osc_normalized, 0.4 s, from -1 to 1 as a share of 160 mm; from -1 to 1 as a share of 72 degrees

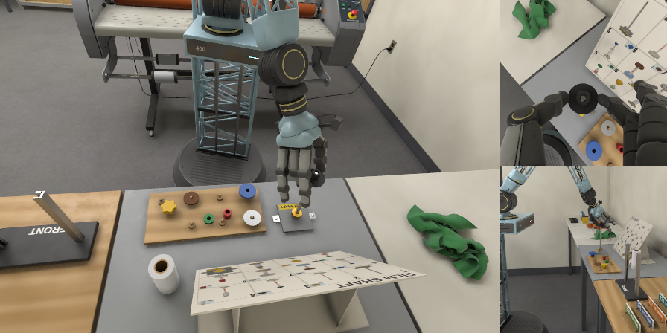R 644 358 222, 29 48 -83, 86 -51 0, 49, tips 0 -38 176, 30 96 176, 0 34 178, -30 95 176. Base. Camera 1073 194 701, -66 0 -75, -13 99 11

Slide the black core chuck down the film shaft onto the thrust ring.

[-0.014, -0.006, -0.092, 0.024, -0.013, -0.001, 0.55, 0.000, 0.000, 0.000, 0.000, 0.000, 0.000, 0.000, 0.000, 0.000, 0.000, 0.000, 0.000, 0.000, 0.000, 0.000]
